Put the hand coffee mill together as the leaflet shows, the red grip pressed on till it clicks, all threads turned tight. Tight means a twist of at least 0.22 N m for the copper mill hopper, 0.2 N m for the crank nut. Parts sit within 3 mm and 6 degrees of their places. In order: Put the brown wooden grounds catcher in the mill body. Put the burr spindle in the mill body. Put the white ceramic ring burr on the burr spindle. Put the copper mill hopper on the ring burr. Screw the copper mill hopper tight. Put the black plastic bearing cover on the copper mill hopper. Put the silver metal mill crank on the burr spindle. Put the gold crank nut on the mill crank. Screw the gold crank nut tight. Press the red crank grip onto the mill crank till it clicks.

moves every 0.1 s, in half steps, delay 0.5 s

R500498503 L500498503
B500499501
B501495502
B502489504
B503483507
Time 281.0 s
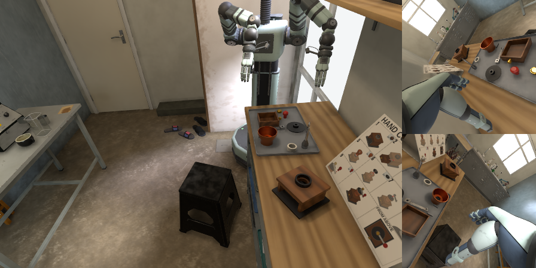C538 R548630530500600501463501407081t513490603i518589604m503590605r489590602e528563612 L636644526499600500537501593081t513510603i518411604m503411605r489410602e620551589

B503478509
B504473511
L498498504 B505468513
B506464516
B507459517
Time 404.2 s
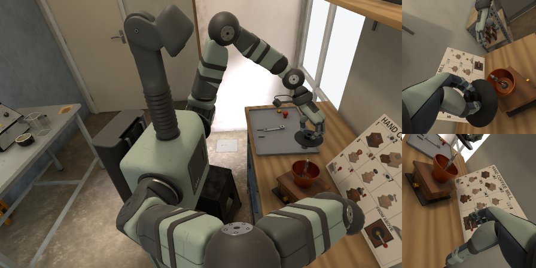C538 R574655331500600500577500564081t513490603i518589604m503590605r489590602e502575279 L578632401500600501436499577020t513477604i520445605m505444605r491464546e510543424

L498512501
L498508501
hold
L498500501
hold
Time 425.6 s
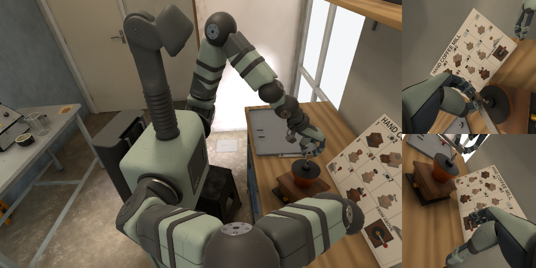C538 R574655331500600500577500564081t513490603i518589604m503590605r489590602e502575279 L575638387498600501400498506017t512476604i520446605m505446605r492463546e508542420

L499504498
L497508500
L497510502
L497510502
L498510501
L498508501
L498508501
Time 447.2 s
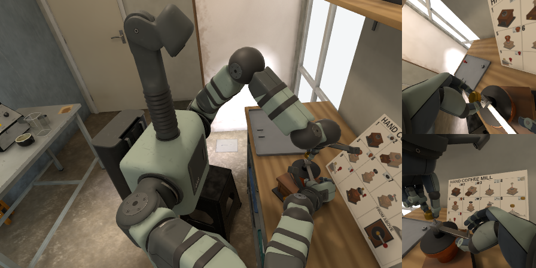C538 R573652369508553585600499491030t513518604i518561605m503561605r490561602e510602274 L574639387497600506477505403011t513477604i513444605m505462553r492464547e520558389

L500504503498500497500
L500506503496500495500
L498506504
L498508504
L498508501
L498508501
L498498501
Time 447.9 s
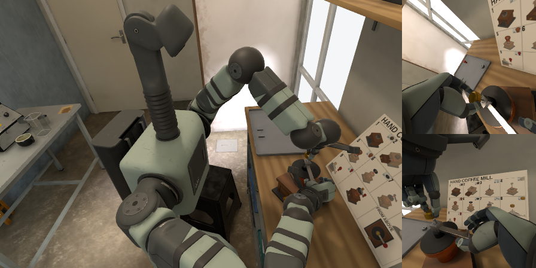C538 R573652369508553585600499491030t513518604i518561605m503561605r490561602e510602274 L575639387498600505477505403011t513477604i513444605m505462553r492464547e521558389

hold
hold
hold
hold
hold
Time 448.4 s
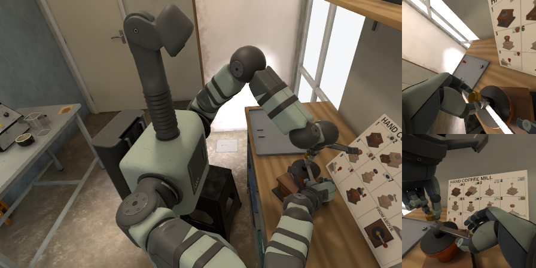C538 R572652369508553585600499491030t513518604i518561605m503561605r490561602e510602274 L575641388499600504478504403011t513477604i513444605m505462553r492464547e522558390

L497496502
L497492502
L497490502
L498492501
L498494501
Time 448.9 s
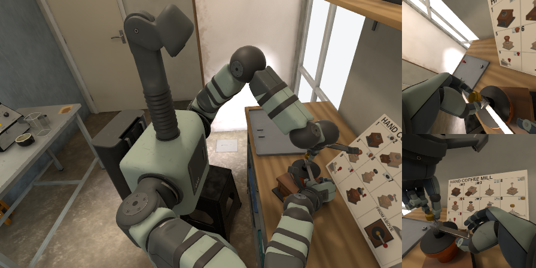C538 R573652369508553585600499491030t513518604i518561605m503561605r490561602e510602274 L575641388499600504478504403011t513477604i513444605m505462553r492464547e522558390

hold
hold
hold
hold
L497500502503500500500
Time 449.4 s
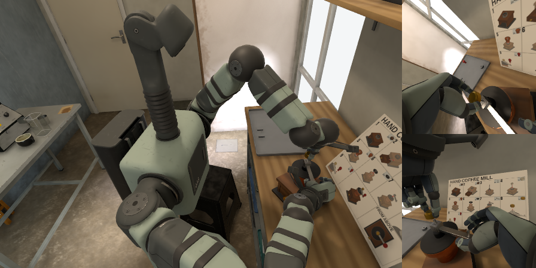C538 R573652369508553585600499491030t513518604i518561605m503561605r490561602e510602274 L575639388499600504478504403011t513477604i513444605m505462553r492464547e521557390

L496502501504500502500
L496504498504500502500e511512492
L497506500e513512497
L498510501e510510497
L498512504
L497510502
L497510502
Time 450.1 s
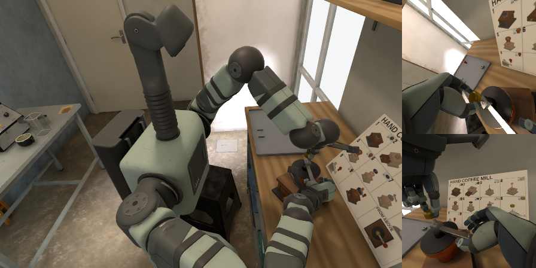C538 R573652369508553585600499491030t513518604i518561605m503561605r490561602e510602274 L574639388498600506477505403011t513477604i513444605m505462553r492464547e521558389

L497508502
L498504501
hold
L497498502
hold
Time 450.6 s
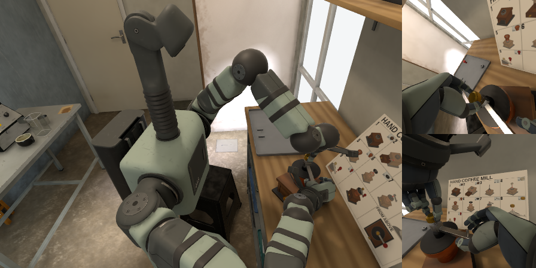C538 R573652369508553585600499491030t513518604i518561605m503561605r490561602e510602274 L574642387498600507478506403011t513477604i513444605m505462553r492464547e523560389

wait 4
L500500503500516500500
L500500503500536500500
L500500503500558500500
L500500503498576501500
L498502501498590501500
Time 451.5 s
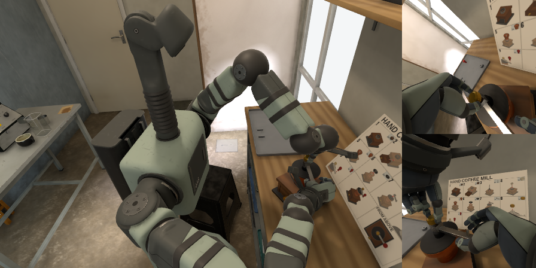C538 R573652369508553585600499491030t513518604i518561605m503561605r490561602e510602274 L574643387498600507477506403011t513477604i513444605m505462553r492464547e523560389

L498502501498600501500
L498500501498606501500
L500500500497606500500
L500502500499602498500
L498502501499598498500
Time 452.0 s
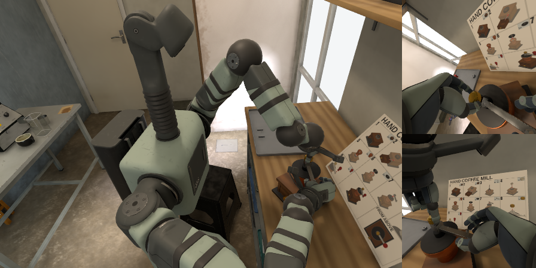C538 R572652369508553585600499491030t513518604i518561605m503561605r490561602e510602274 L575643387500600507441506419011t514477604i513444605m505462553r492464547e519554396

L498500501500596500500e531536655
L500502500500596500500
L500502500498600501500
L500500500500604500500
L499502498500608500500
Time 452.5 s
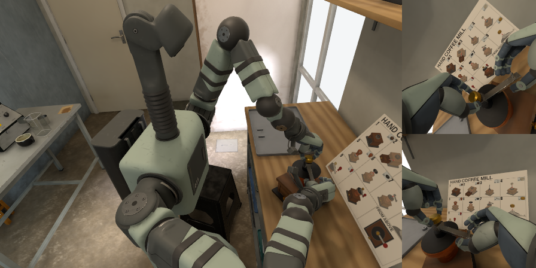C538 R572652369508553585600499491030t513518604i518561605m503561605r490561602e510602274 L575643387506600503401506510011t514477604i513444605m505462553r492464547e518547429

L499500498500608500500
L497500500500608500500
L496502498500608500500
L496500498500608500500
L496500498500608500500
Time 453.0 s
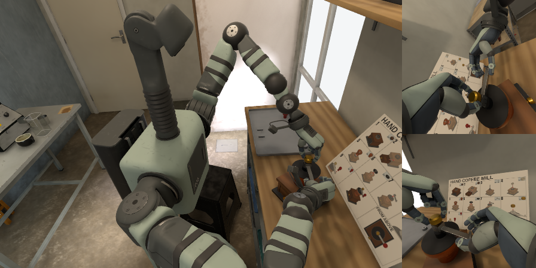C538 R573652369508553584600499491030t513518604i518561605m503561605r490561602e510602274 L575643387506600497448506585011t514477604i513444605m505462553r492464547e524562459

L497500500501606502500
L496500501501606502500
L494500499501608502500
L496500498500608500500
L497500500500600500500
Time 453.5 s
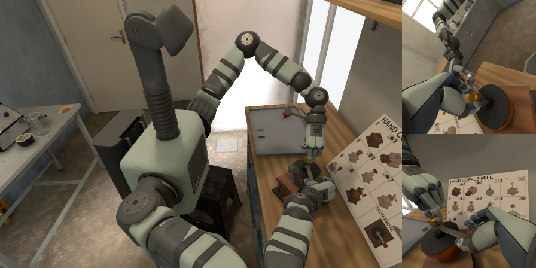C538 R573652369508553584600499491030t513518604i518561605m503561605r490561602e510602274 L574643387502600493534506594011t514477604i513444605m505462553r492464547e534566452

L496500501501590502500
L496500501501572502500t499490498i502513496
L497500500500554500500
L498500501500532500500
L497500502500514500500
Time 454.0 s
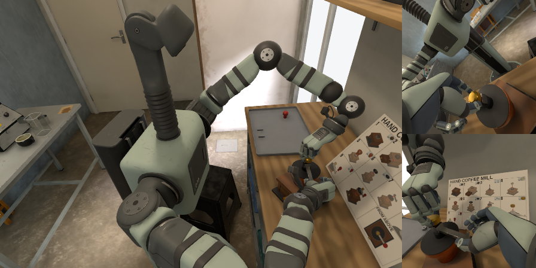C538 R573652369508553584600499491030t513518604i518561605m503561605r490561602e510602274 L574643387495600495597506522011t514477604i513444605m505462553r492464547e544568426

hold
hold
Lt499489497i501511496
Lt499495499i500505499
Lt501500500i500499500
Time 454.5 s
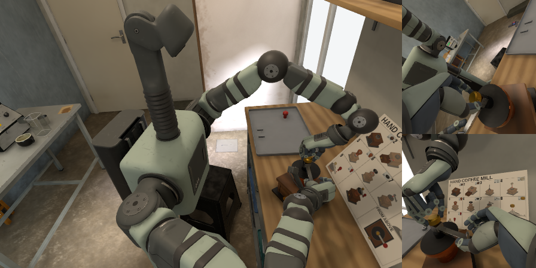C538 R573652369508553584600499491030t513518604i518561605m503561605r490561602e510602274 L574643387493600499593506463012t514477604i513445605m505462553r492464547e543569409

Lt500501500
L498500501500498500500t500501500i501500500
L497498500501484492500t500501500i501500500
L499498498503466485500t500502500i500499500
L497498500504446489500t500505500i500495500m500500501r500500501
L497498500502430496500t499505500i499494500m500501505r500501504
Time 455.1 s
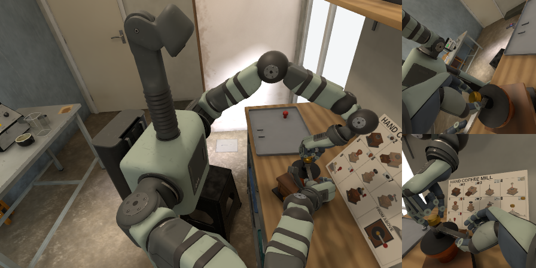C538 R573652369508553584600499491030t513518604i518561605m503561605r490561602e510602274 L574643387493600499592506462013t514478604i513443605m505462553r492464547e542569408

L498498501500414500500t499503500i499496500m500502506r500501505
L498498504500404500500m500501506
L497498502500400500500m500500505r500501504
L496498501500400497500r500501504e480492593
L496498498502400499500m500500503
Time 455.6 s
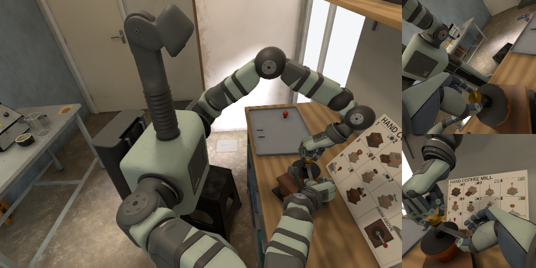C538 R572652369508553585600499491030t513518604i518561605m503561605r490561602e510602274 L574643387500600500599500485017t514481604i513441605m505462553r492464547e541567412

L497498500502402499500
L497498500500400500500
L497498500499400498500
L499500498500400497500
L499498498502400499500
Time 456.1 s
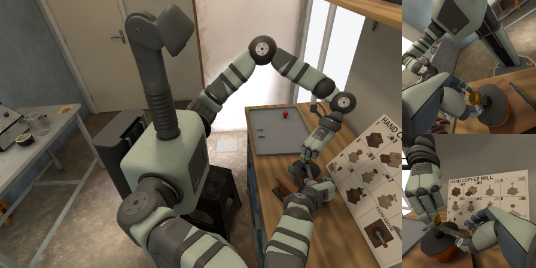C538 R573652369508553584600499491030t513518604i518561605m503561605r490561602e510602274 L574643387500600500568500573021t513484604i513437605m505464561r492466554e537564441

L499498498502400499500
L499498498502400499500e474470479
L499498498502400499500
L499498498500398497500
L499498498500398497500
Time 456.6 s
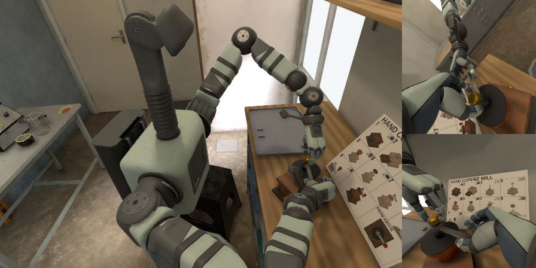C538 R573652369508553584600499491030t513518604i518561605m503561605r490561602e510602274 L574643387500600500482500598021t513484604i513437605m505464562r492466555e526560455

L498498497500398500500
L498498497500398500500
L499500498499400498500
L500500500499408498500
L498498501499420498500
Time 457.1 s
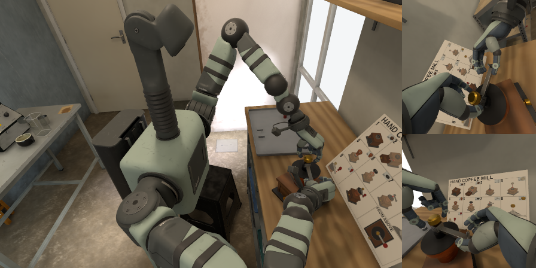C538 R573652369508553584600499491030t513518604i518561605m503561605r490561602e510602274 L574643387500600501410500544021t513484604i513437605m505464562r492466555e519549438

L497498502500438500500
L497500502500454500500
L498500501500476500500
hold
hold
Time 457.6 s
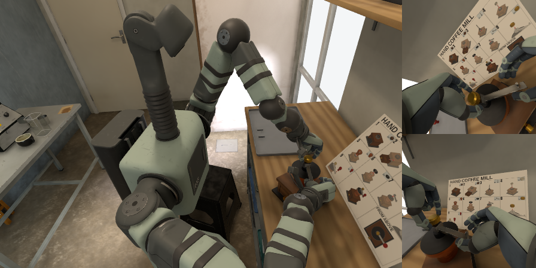C538 R573652369508553585600499491030t513518604i518561605m503561605r490561602e510602274 L574643387500600500409500458021t513484604i513437605m505464562r492466555e516547408

hold
hold
L498498501t500497500i500504500
Lt500495500i500505500
Li500505500
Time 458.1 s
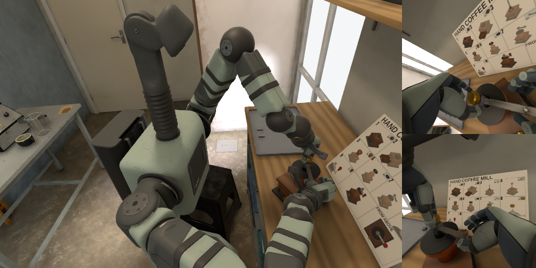C538 R573652369508553584600499491030t513518604i518561605m503561605r490561602e510602274 L574643387500600500424500435021t513484604i513437605m505464562r492466555e517549403

Lt500496500i500506500
Lt500496500i500505500
L498498501500504500500t499500500i500501500
L498500501500516500500t500496499i501505499m500500499
L497500502500532500500t500491498i501510497m500500498r500500498
L497500502500552500500t501487497i502513496m500500497
L497498502500570500500m500500497r500500498
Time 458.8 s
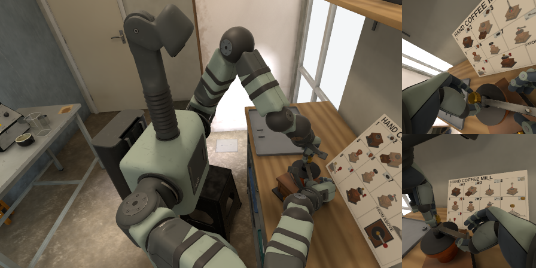C538 R573652369508553584600499491030t513518604i518561605m503561605r490561602e510602274 L574643387500600500424500435014t513480605i512443606m505464562r492466555e517549403

L498498504498584501500t500486496i502513496m500500497r500500498e510492596
L500498503497596500500m500500497r500500498
L500500503497600500500t500486496i502514496r500500498
L497498502500600500500m500500497r500500498
L497498502500600500500r500500498
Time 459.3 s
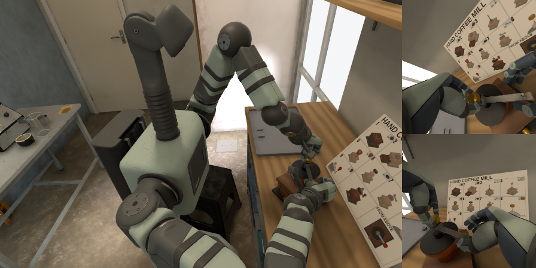C538 R573652369508553585600499491030t513518604i518561605m503561605r490561602e510602274 L574643387500600501408500461011t513478604i513445605m505464560r492466553e516547408

L497498500500602500500m500500497r500500498
L499498498500602500500
L499500498500602500500t499489497i501512496m500499498r500499498
L499498498499602498500t499491498i501510497
L497498500499602498500t499495499i501506499m500499499
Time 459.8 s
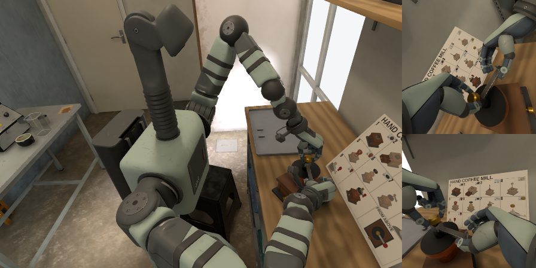C538 R573652369508553584600499491030t513518604i518561605m503561605r490561602e510602274 L574643387500600500411500546010t514477604i513445605m505464556r492466550e519549439

L497500500500602500500t499493498i501507498m500499500r500499499
L499500498500602500500t499491498i501509498
L498500497500600500500t499489497i501511497
L498500497500600500500t499488497i502512497
L498500497500602500500t499487496i502513496
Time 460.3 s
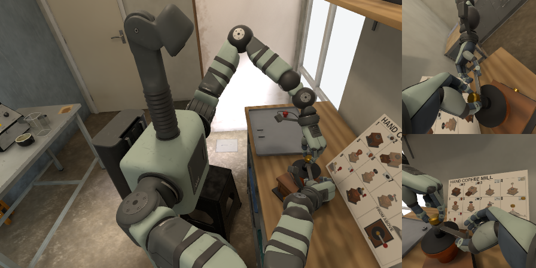C538 R573652369508553584600499491030t513518604i518561605m503561605r490561602e510602274 L574643387500600500485500599011t514478604i513445605m505463553r492465548e526560455

L498500497500602500500t499486496i502514496
L496500495501600502500
L496498495501598502500
L496498495500592500500
L495500496500580500500
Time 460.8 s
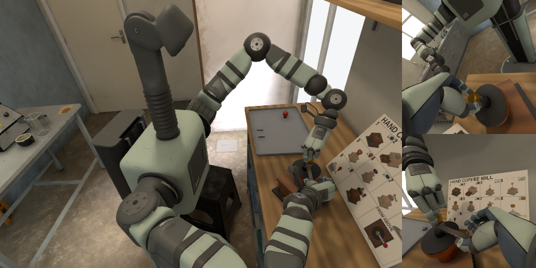C538 R573652369508553584600499491030t513518604i518561605m503561605r490561602e510602274 L574643387500600500577500564012t514478604i513445605m505462553r492464547e539565436

L495500496502562499500
L495498496502544499500
L496498498500524500500
hold
hold
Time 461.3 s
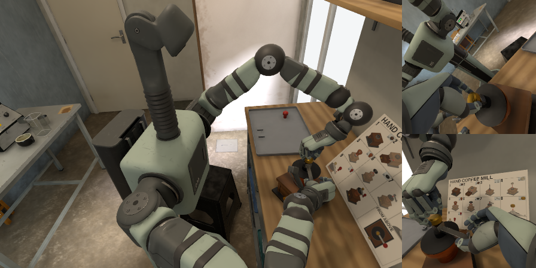C538 R573652369508553584600499491030t513518604i518561605m503561605r490561602e510602274 L575643387499600500599500483011t514477604i512445605m505462553r492464547e541567412

Lt498489497i502512496
Lt498493499i501508498
Lt499498500i500503500
Rt500501500 Lt500500499i500499500
Lt500500499
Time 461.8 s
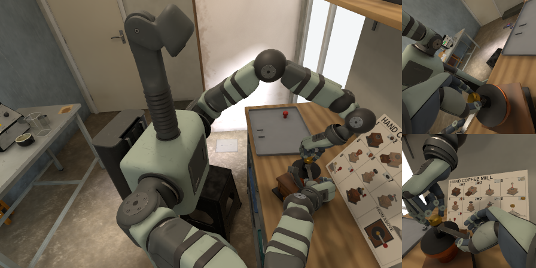C538 R573652369508553584600499491030t513518604i518561605m503561605r490561602e510602274 L574643387499600500593501463011t514477604i512445605m505462553r492464547e540567405

L497500500499498498500i500499500
L497500500500484497500t500501500
L497498500502466499500t500503501i500497500
L497498502500446500500t499506500i500494499m500501503r500501502
L498500504500428500500t499505500i500494499m500500505r500501504
L498500504500414500500t499503500i500497500m500500505r500501505
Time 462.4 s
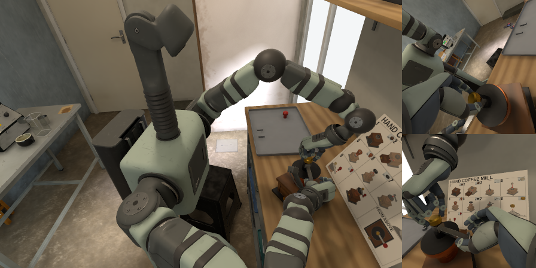C538 R573652369508553584600499491030t513518604i518561605m503561605r490561602e510602274 L574643387499600500593500463014t514479604i512443606m505462553r492464547e540567405

L498498501500406500500t499500500m500500505r500501505
L497498500500402500500m500501504r500501504
L497498500502400499500m500501504r500501503e480494596
L496498501502400499500
L496498501500400497500
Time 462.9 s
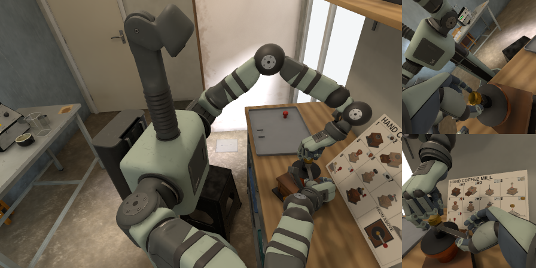C538 R573652369508553585600499491030t513518604i518561605m503561605r490561602e510602274 L574644387500600500600500509022t513484604i512437605m505463556r492465550e542567416

L497498500500400497500r500500501
L499498498500400500500
L499498498500400500500
L499500498502400499500
L499500498502400499500
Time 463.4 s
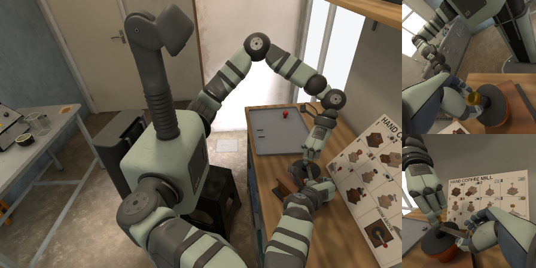C538 R573652369508553584600499491030t513518604i518561605m503561605r490561602e510602274 L574644387500600500545500589021t513484604i512437606m505464562r492466555e535564446

L499498498502400499500
L499498498502400499500
L499498498500400497500
L499498498500400497500
L498498497500398500500e486466373
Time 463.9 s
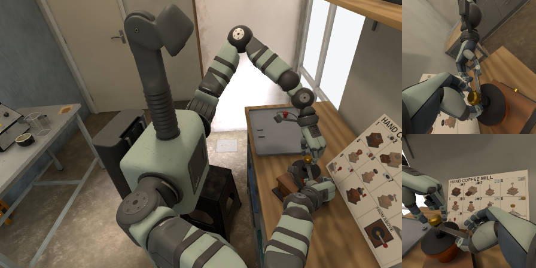C538 R573652369508553584600499491030t513518604i518561605m503561605r490561602e510602274 L574644387499600500455499589021t513484604i512437606m505464562r492466556e524559455

L498498497500398500500
L497498500499400498500
L498498501500408497500
L498500501502420499500
L498498501500438500500
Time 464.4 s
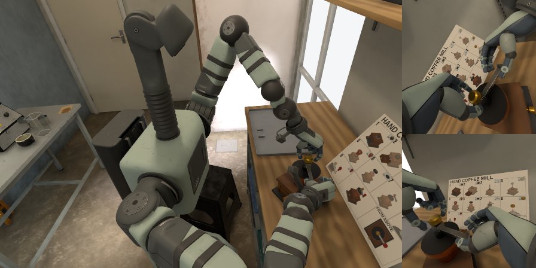C538 R573652369508553584600499491030t513518604i518561605m503561605r490561602e510602274 L574643387500600501401499517021t513484604i512437606m505464562r492466556e518547431

L498498501499456498500
L498500501499476498500
L498500501500492500500
hold
hold
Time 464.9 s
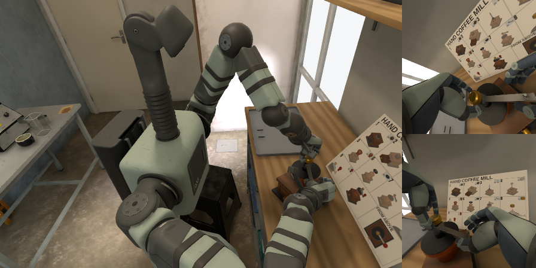C538 R573652369508553585600499491030t513518604i518561605m503561605r490561602e510602274 L574643387500600501418500443021t513484604i512437606m505463562r492466556e517549406

Lt500499500i500503500
Lt500496500i500506500
hold
Lt500496500i500506500
Lt500497500i500505500
L497498502500504500500t500497500
L497498502500516500500t500499500i501504499
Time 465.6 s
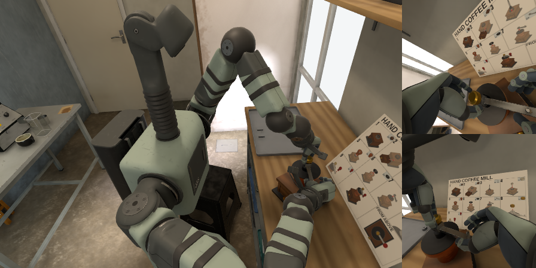C538 R573652369508553584600499491030t513518604i518561605m503561605r490561602e510602274 L574643387500600500424500435020t513484604i512438606m505464562r492466556e518550403

L498500501500532500500t500493498i501509497m500500499r500500499
L498500501500552500500t500488497i502514496m500500497r500500497
L498500501498570501500i502512496
L497498502498586501500t500494499i501508498m500500497
L497498500498596501500t501496499i501506498m500500497r500500498
